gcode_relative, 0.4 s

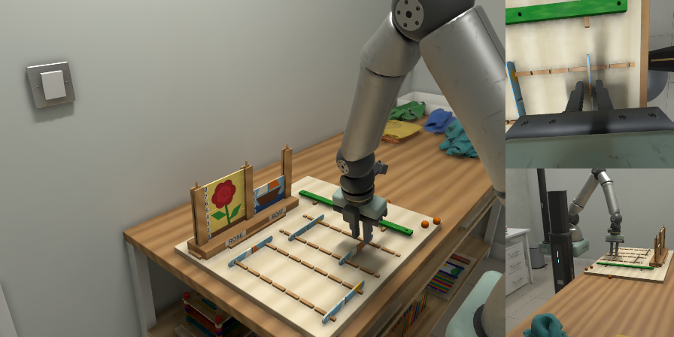R -91 -369 56, -28 0 -96, -2 100 0, 20. Base. Camera 667 26 593, -65 -64 -40, -70 72 -2

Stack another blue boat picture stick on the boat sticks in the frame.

G91 G1 X0.0 Y-0.3 Z-15.3
